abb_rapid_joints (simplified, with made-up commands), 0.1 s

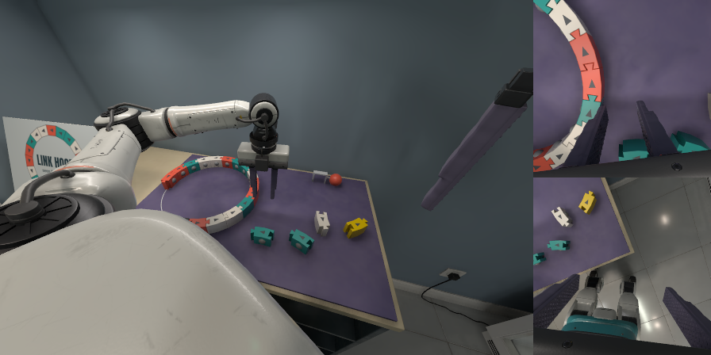R joints 135 18 -98 90 -47 97 -108, 371 -42 336, 0 0 -100, 0 -100 0, 128. L joints 78 72 -73 114 -91 97 80, 398 351 91, -1 1 -100, 63 -78 -1, 44. Torso joints 390. Base. Head 46 40. Camera 129 61 489, 53 55 -64, 72 -70 0
T_ROB_R: MoveAbsJ [135.1,18.2,-97.7,90.4,-47.3,96.7,-108.1], v10, fine, tool0;
T_ROB_R: g_MoveTo 128.0;
T_ROB_L: MoveAbsJ [78.0,72.1,-73.3,114.0,-91.4,96.9,80.0], v10, fine, tool0;
T_ROB_L: g_MoveTo 44.0;
Set_torso [390.3];
Set_base [0.0,0.0,0.0];
Set_head [45.9,40.1];

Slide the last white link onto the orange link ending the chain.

T_ROB_R: MoveAbsJ [135.0,18.3,-97.8,90.5,-47.4,96.6,-108.1], v20, fine, tool0;
T_ROB_L: MoveAbsJ [79.3,60.7,-74.3,110.6,-92.8,97.8,89.2], v500, fine, tool0;
Set_base [0.0,-0.1,0.0];
